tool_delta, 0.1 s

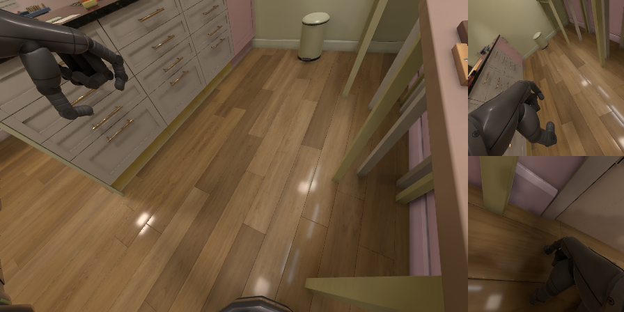R 283 994 -240, -6 100 7, 65 9 -75, 66, tips 15 -13 123, 17 93 127, 7 44 74, -10 41 66, -21 39 59. L -236 134 239, 0 100 0, -41 0 -91, 33, tips 16 -13 110, 16 -80 111, 6 -44 74, -10 -40 66, -21 -39 59. Base. Head 20 26. Camera 1016, -14 79 59, 99 17 0

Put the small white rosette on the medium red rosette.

R501500498501500500499t499500501i500498500m500500500r500500500l500500500 L500500500500500500501t500500500m500500500r500500500l500500500 E499500
